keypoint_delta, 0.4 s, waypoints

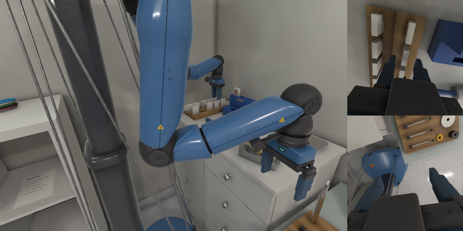R 257 379 366, 0 100 0, 34 0 -94, 94. L 248 408 1126, 0 100 0, 45 0 -89, 38. Base. Camera 512, -3 42 91, 100 7 0

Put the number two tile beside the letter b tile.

R500500500 L500530500499499500499499500 B500500500
